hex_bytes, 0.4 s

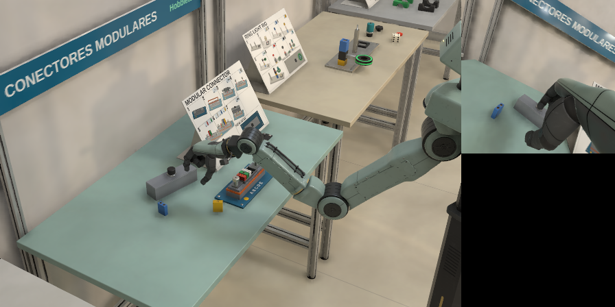R -129 1203 1706, -35 94 5, -75 -31 58, 36, tips 20 18 149, 19 94 150, 8 52 89, -13 48 79. Base. Camera 1335, 0 55 84, 100 1 0

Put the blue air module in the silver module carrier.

B0F943A049C291E8BDAFF800800800800800800800800800800800800800800800
